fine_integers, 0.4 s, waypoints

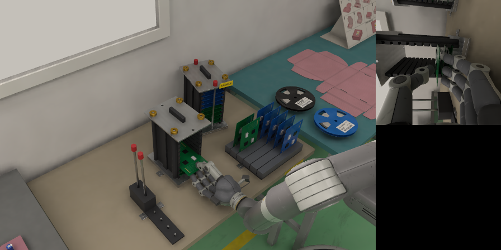R 579 308 836, 100 0 -7, -7 -1 -100, 17, tips 0 -21 176, 30 19 178, 0 19 178, -30 19 178. Base. Camera -55 920 1826, 57 -49 -66, -64 -77 1
57863,30777,83570,-12682,12541,-11888,1654,0,-2102,17567,3034,1851,17767,0,1882,17776,-3034,1853,17796,0,0,0

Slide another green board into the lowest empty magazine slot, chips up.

55365,30884,84636,-12669,12535,-11890,1685,0,-2119,17562,3034,1835,17763,0,1897,17771,-3034,1868,17791,-4,0,-2
